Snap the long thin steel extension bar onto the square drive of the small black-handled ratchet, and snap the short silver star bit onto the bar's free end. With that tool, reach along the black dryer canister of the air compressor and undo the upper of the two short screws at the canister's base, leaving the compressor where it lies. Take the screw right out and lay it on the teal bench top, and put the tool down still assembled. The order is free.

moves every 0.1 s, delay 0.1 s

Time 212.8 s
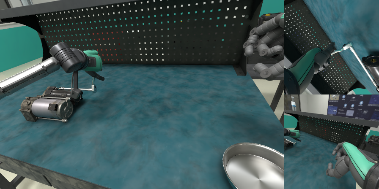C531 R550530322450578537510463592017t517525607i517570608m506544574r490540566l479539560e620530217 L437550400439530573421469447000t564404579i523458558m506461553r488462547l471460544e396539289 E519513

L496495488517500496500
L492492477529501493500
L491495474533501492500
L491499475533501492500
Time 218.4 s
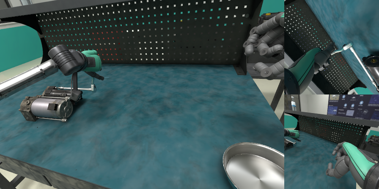C531 R550530321450578537510463592017t517525607i517570608m506544574r490540566l479539560e620530217 L436548396440521577420480443000t564404579i523458558m506461553r488462547l471460544e391541284 E519513

L491502477532501492500
L491504478530501493500
L494503489517501496500
L498499507494500501500
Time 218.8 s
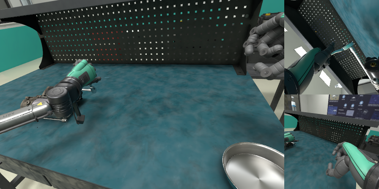C531 R550530322450578537510463592017t517525607i517570608m506544574r490540566l479539560e620530217 L434547385441491580419516443000t564404579i523458558m506461553r488462547l471460544e383544274 E519513

L501497521477499505500e508491513
L503499526470499507500e514491520
L503502528468500507500e521491527
L504504527467500507500
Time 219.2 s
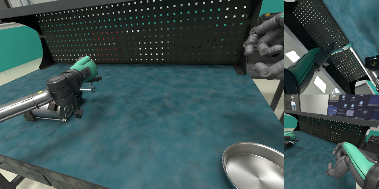C531 R550530322450578537510463592017t517525607i517570608m506544574r490540566l479539560e620530217 L435548391440507580420497440000t564404579i523458558m506461553r488462547l471460544e386543278 E519513

L504506525468500507500
L503507520474501505500
L499501504495501500500
L494494487517501495500
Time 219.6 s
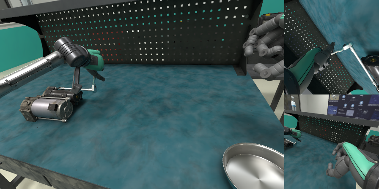C531 R550530322450578537510463592017t517525607i517570608m506544574r490540566l479539560e620530216 L438551401437534570422463449000t564404579i523458558m506461553r488462547l471460544e399538291 E519513

L491492477528501492500
L490495475531501492500
R499500501 L490499476532501492500
L491502477532501492500
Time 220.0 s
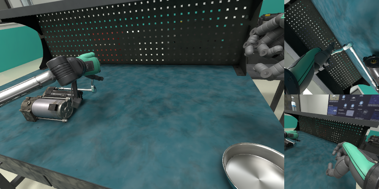C531 R550530322450578537510463592017t517525607i517570608m506544574r490540566l479539560e620530217 L436548394440514579420489441000t564404579i523458558m506461553r488462547l471460544e388542281 E519513

R499500501 L491504479531501492500
L494503489517501495500
L498499507494500501500
L501497521477499505500
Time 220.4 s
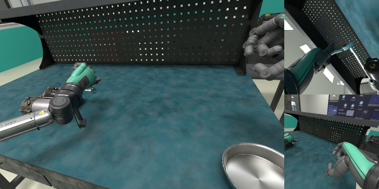C531 R550530322450578537510463592017t517525607i517570608m506544574r490540566l479539560e620530217 L434548385442488580419519444000t564404579i523458558m506461553r488462547l471460544e383545273 E519513

L503500526469499507500e514489521
L503502527467500507500e520488527
L503503527467500507500
L504506525468501507500
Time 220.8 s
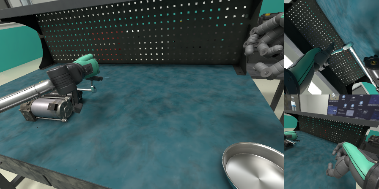C531 R550530322450578537510463592017t517525607i517570608m506544574r490540566l479539560e620530217 L436548394439514578420487441000t564404579i523458558m506461553r488462547l471460544e388541282 E519513

L503507520474501505500
L499501504495501500500
L494494487516501495500
L491492477528501492500
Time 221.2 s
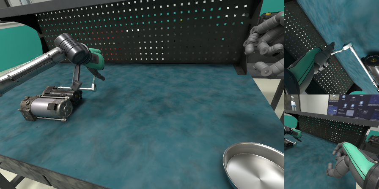C531 R550530321450578537510463592017t517525607i517570608m506544574r490540566l479539560e620530216 L437551400438533571422464448000t564404579i523458558m506461553r488462547l471460544e398538290 E519513

L490495475532501491500
L490499475532501492500
L491502477531501492500
L491504479530501492500
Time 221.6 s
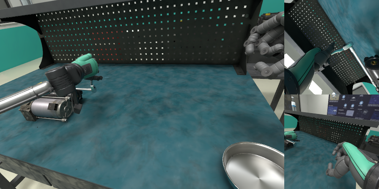C531 R550530321450578537510463592017t517525607i517570608m506544574r490540566l479539560e620530217 L435547391441506580420499441000t564404579i523458558m506461553r488462547l471460544e385543278 E519513

hold
L498500507494500502500
L501498521477500506500
L503500526469500507500e513490519
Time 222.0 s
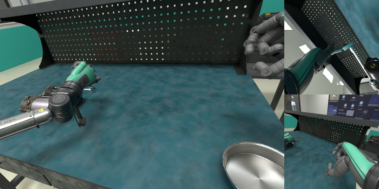C531 R550530321450578537510463592017t517525607i517570608m506544574r490540566l479539560e620530217 L434547386441492580419515443000t564404579i523458558m506461553r488462547l471460544e383544274 E519513

L503501527467500507500e520488526
L503503527467500507500e527487531
L504507525468500507500
L503507519474501505500
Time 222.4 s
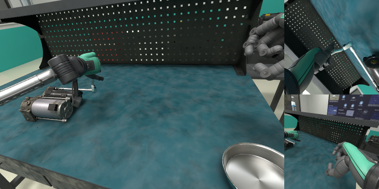C531 R550530322450578537510463592017t517525607i517570608m506544574r490540566l479539560e620530217 L437549397439522576421478443000t564404579i523458558m506461553r488462547l471460544e392541285 E519513

L499501503494502500500
L494493487516501495500
L491492477528501493500
L490496475532501492500
